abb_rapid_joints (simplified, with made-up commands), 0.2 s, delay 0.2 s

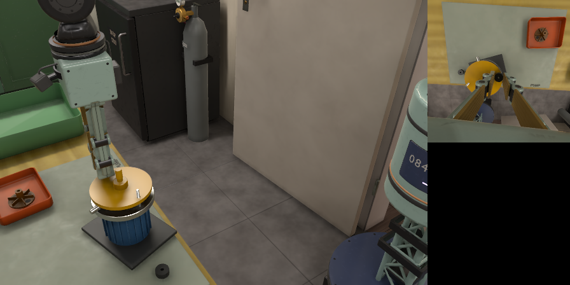R joints 17 47 82 0 51 168, 888 -269 181, 0 0 -100, -9 -100 0, 25. Torso joints 162. Camera 1039 391 671, -44 -70 -57, -84 54 0
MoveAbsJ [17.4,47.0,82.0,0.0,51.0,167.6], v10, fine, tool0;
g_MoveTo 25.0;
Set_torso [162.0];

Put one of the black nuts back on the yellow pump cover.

g_MoveTo 40.0;
